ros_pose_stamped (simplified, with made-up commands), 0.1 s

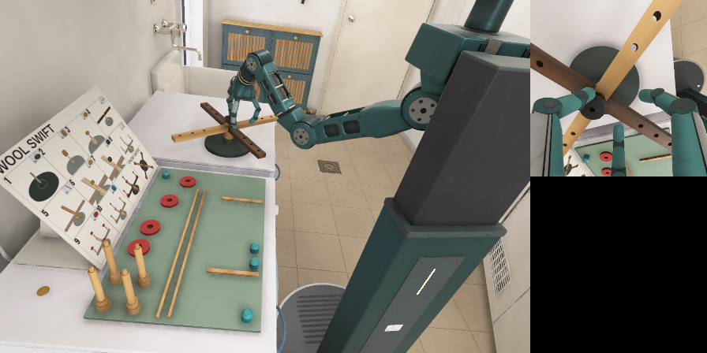R 466 415 118, 1 1 -100, -83 -56 -1, 72, tips 0 -48 153, 37 21 152, -37 21 152. Base. Camera -563 505 621, 79 -17 -58, -12 -99 12
pose: {position: {x: 0.4664, y: 0.4151, z: 0.1185}, orientation: {x: -0.884, y: 0.467, z: -0.001, w: 0.005}}
gripper: {position: 0.0721}
thumb: {thumb_x: 0.0000, thumb_y: -0.0480, thumb_z: 0.1528}
index: {index_x: 0.0369, index_y: 0.0213, index_z: 0.1524}
middle: {middle_x: -0.0369, middle_y: 0.0213, middle_z: 0.1524}
base: {forward: 0.0000, left: 0.0000, turn_left: 0.000}

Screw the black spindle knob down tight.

pose: {position: {x: 0.4422, y: 0.4066, z: 0.1184}, orientation: {x: -0.883, y: 0.469, z: 0.001, w: 0.001}}
gripper: {position: 0.0675}
thumb: {thumb_x: 0.0000, thumb_y: -0.0400, thumb_z: 0.1517}
index: {index_x: 0.0381, index_y: 0.0215, index_z: 0.1526}
middle: {middle_x: -0.0372, middle_y: 0.0210, middle_z: 0.1523}
base: {forward: 0.0001, left: 0.0000, turn_left: 0.000}
